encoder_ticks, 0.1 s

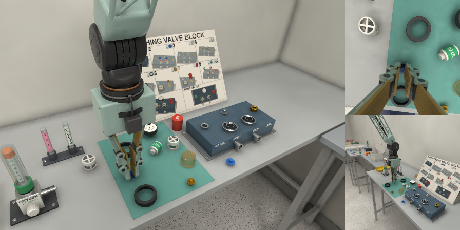R joints -1 43 106 0 31 1, 786 14 29, 0 0 -100, 0 -100 0, 11. Torso joints 145. Base. Camera 367 147 512, 70 -43 -57, -50 -86 4
2035,2540,3255,2046,2397,2061,11,145,0,0,2048

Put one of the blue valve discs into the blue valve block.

2035,2535,3255,2046,2402,2061,8,145,0,0,2048
